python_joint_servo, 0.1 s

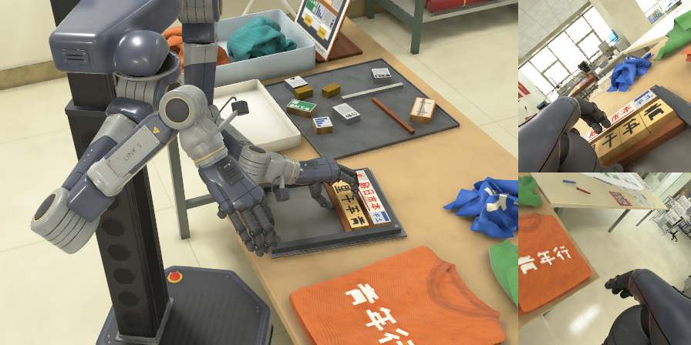R joints 106 70 -54 128 66 -104 38, 302 -440 266, 0 0 -100, 82 -57 0, 96, tips 15 -12 123, 21 106 124, 4 106 125, -13 107 122, -28 104 102. L joints -85 19 31 80 -74 -78 77, 450 -56 37, 47 17 -87, -81 -30 -50, 51, tips 16 -15 124, 24 -81 126, 6 -81 126, -10 -40 66, -21 -39 59. Torso joints 554. Base. Camera 497 -1331 1063, -15 79 -60, 99 16 -4
right.servo_j([1.856, 1.218, -0.934, 2.233, 1.157, -1.811, 0.661])
right.gripper.move(0.096)
right.move_thumb(0.015, -0.012, 0.123)
right.move_index(0.021, 0.106, 0.124)
right.move_middle(0.004, 0.106, 0.125)
right.move_ring(-0.013, 0.107, 0.122)
right.move_little(-0.028, 0.104, 0.102)
left.servo_j([-1.476, 0.335, 0.542, 1.403, -1.297, -1.362, 1.349])
left.gripper.move(0.051)
left.move_thumb(0.016, -0.015, 0.124)
left.move_index(0.024, -0.081, 0.126)
left.move_middle(0.006, -0.081, 0.126)
left.move_ring(-0.010, -0.040, 0.066)
left.move_little(-0.021, -0.039, 0.059)
torso.move(0.554)
base.move(0.000, 0.000, 0.000)

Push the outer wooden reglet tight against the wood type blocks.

left.servo_j([-1.481, 0.350, 0.544, 1.449, -1.264, -1.390, 1.288])
left.gripper.move(0.053)
left.move_thumb(0.016, -0.013, 0.124)
